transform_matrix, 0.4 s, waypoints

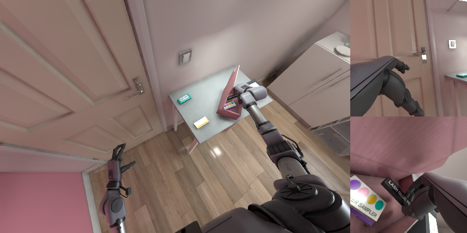R 502 -651 74, 4 -35 -94, 100 -4 6, 18, tips 15 30 124, 22 62 125, 5 62 125, -12 43 55, -28 40 50. L 401 174 113, 55 -56 -62, -79 -13 -59, 96, tips 15 12 123, 26 -105 124, 5 -106 125, -11 -40 66, -27 -38 60. Base. Camera 216 -25 782, 39 -17 -90, -41 -91 0
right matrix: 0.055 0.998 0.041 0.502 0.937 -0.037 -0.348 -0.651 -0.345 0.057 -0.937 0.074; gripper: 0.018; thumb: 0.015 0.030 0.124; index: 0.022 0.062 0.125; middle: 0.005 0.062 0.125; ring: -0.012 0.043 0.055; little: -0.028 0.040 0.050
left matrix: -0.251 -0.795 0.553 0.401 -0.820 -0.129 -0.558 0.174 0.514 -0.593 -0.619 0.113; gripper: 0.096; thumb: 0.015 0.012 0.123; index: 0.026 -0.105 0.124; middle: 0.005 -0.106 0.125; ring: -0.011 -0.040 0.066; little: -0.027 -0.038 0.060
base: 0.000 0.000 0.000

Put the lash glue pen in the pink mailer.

right matrix: 0.055 0.998 0.042 0.502 0.936 -0.037 -0.349 -0.651 -0.346 0.059 -0.936 0.023; gripper: 0.002; thumb: 0.015 0.038 0.122; index: 0.022 0.058 0.124; middle: 0.005 0.058 0.124
left matrix: -0.252 -0.795 0.552 0.401 -0.820 -0.129 -0.558 0.174 0.515 -0.593 -0.619 0.113; little: -0.027 -0.037 0.060
